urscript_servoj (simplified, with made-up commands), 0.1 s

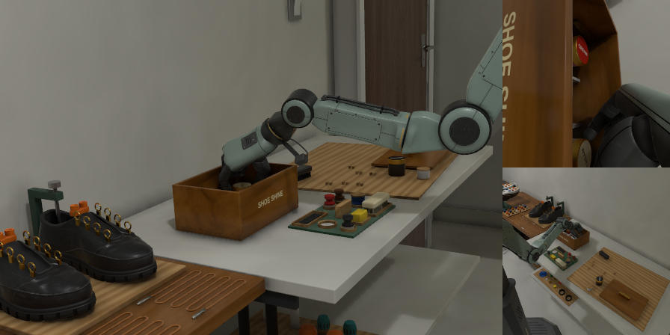R joints 30 22 81 -13 -54 -37, 645 -401 62, -5 -62 -79, 100 -7 -1, 31, tips 19 21 149, 19 91 150, 8 52 87, -13 48 77. Torso joints 645. Base. Camera 939 1102 481, -20 -95 -24, -97 22 -5
servoj([0.5296, 0.3789, 1.4202, -0.2278, -0.9415, -0.6385])
rq_move(186)
set_thumb([0.019, 0.021, 0.149])
set_index([0.019, 0.091, 0.150])
set_middle([0.008, 0.052, 0.087])
set_ring([-0.013, 0.048, 0.077])
set_torso([0.645])
set_base([0.000, 0.000, 0.0000])

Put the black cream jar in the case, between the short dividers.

servoj([0.5229, 0.3785, 1.4586, -0.2284, -0.9804, -0.6410])
rq_move(185)
set_index([0.019, 0.090, 0.150])
set_middle([0.008, 0.052, 0.090])
set_ring([-0.013, 0.048, 0.079])
set_base([0.000, 0.000, -0.0004])
